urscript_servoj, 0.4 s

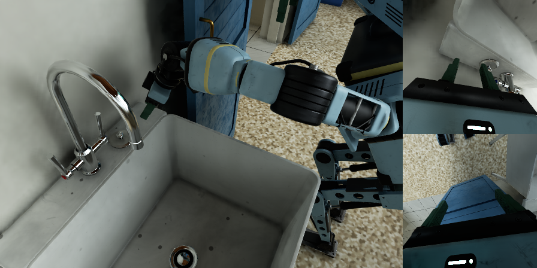R joints 162 -3 -73 66 -62 115 -99, 428 61 1111, 0 0 -100, 0 100 0, 110. L joints -5 136 32 81 105 -56 45, 674 450 924, 46 18 -87, -36 93 0, 48. Torso joints 244. Camera 247 922 1503, 31 -59 -74, -88 -48 1
servoj([2.8194, -0.0607, -1.2727, 1.1443, -1.0742, 2.0095, -1.7300]) # right
rq_move(0) # right
servoj([-0.0873, 2.3812, 0.5499, 1.4053, 1.8378, -0.9699, 0.7898]) # left
rq_move(143) # left
set_torso([0.244])

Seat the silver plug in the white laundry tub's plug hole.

servoj([-0.1660, 2.3730, 0.5501, 1.2332, 1.8674, -0.9813, 0.7495]) # left
rq_move(150) # left
